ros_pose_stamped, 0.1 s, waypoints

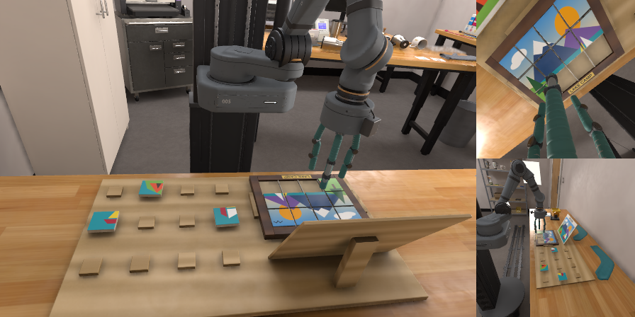R 398 204 65, 0 0 -100, 1 -100 0, 72. Base. Camera 931 -130 483, -81 16 -56, 14 99 8
pose: {position: {x: 0.3977, y: 0.2043, z: 0.0646}, orientation: {x: 1.000, y: 0.003, z: 0.000, w: 0.002}}
gripper: {position: 0.0720}
base: {forward: 0.0000, left: 0.0000, turn_left: 0.000}

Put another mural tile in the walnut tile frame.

pose: {position: {x: 0.3949, y: 0.1085, z: 0.0718}, orientation: {x: 1.000, y: -0.003, z: -0.001, w: 0.004}}
base: {forward: -0.0001, left: 0.0001, turn_left: 0.000}
